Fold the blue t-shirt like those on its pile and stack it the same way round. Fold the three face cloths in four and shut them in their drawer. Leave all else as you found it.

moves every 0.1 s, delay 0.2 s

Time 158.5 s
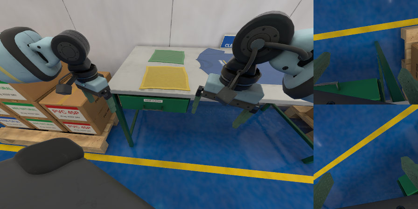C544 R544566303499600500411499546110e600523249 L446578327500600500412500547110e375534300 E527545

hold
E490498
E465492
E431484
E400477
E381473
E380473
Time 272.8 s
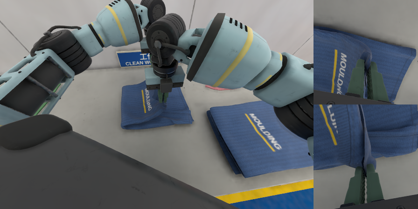C551 R506578316500600500599500513005e571535276 L498579371500600500599500513007e437538326 E522552

B502495500
hold
hold
hold
hold
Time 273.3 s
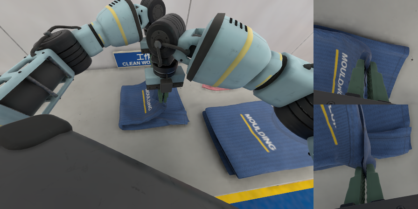C551 R506578316500600500599500513005e571535276 L498579371500600500599500513007e437538326 E522552

hold
R502502499500500501500 L503502500500500501500
R504505499500500502500 L505505500501500502500
R508508499499500503500 L508508499501500503500
R509510499499500504500 L509509499501500504500
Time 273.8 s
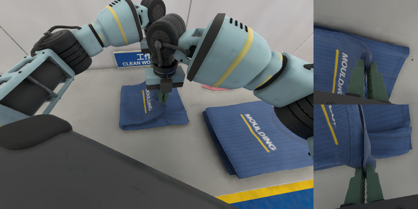C551 R506578316499600500599501513005e572535276 L498579371500600500599500513007e438538326 E522552

R510511498499500505500 L511511499501500505500
R511512498499500505500 L512512499501500506500
R512512498499500505500 L512512499502501506500
R512512498500500505500 L512511499502501505500
R510511498500500504500 L511511499501500505500
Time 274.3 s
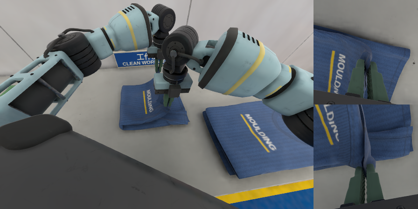C551 R511583315492600499599508513005e580540274 L503584371492600502599508513007e446539325 E522552

R509510498499500504500 L510510499501500504500
R507508498499500503500 L508508500501500503500
R505506499500500503500 L506506500501500503500
R503503500
hold
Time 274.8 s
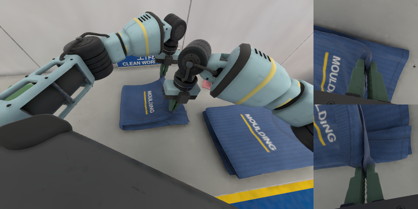C551 R516589314484599498598516513005e588546270 L509590370483599504598516513007e455540324 E522552

hold
hold
hold
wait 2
R499500499 L499500500
R497500499 L497500500 B501498500
